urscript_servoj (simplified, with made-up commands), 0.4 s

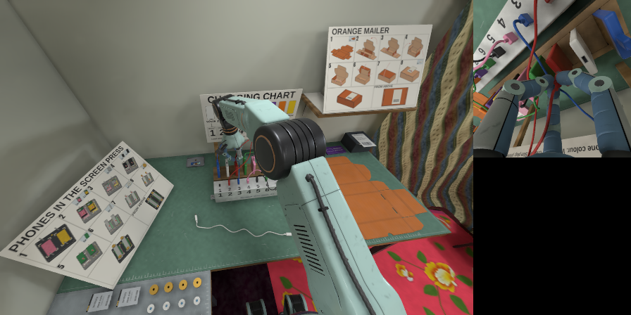R joints -16 44 58 -11 76 -2, 584 136 154, -6 -17 -98, 93 35 -12, 1, tips 0 -5 145, 13 7 143, -3 4 145. Torso joints 245. Base. Camera 54 200 695, 70 -8 -71, -12 -99 0
servoj([-0.2856, 0.7630, 1.0058, -0.1948, 1.3311, -0.0280])
rq_move(253)
set_thumb([0.000, -0.005, 0.145])
set_index([0.013, 0.007, 0.143])
set_middle([-0.003, 0.004, 0.145])
set_torso([0.245])
set_base([0.000, 0.000, 0.0000])

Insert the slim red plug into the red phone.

servoj([-0.2819, 0.7828, 0.9875, -0.1844, 1.3447, 0.0362])
rq_move(210)
set_thumb([0.000, 0.019, 0.128])
set_index([-0.012, -0.007, 0.124])
set_middle([0.026, -0.015, 0.117])
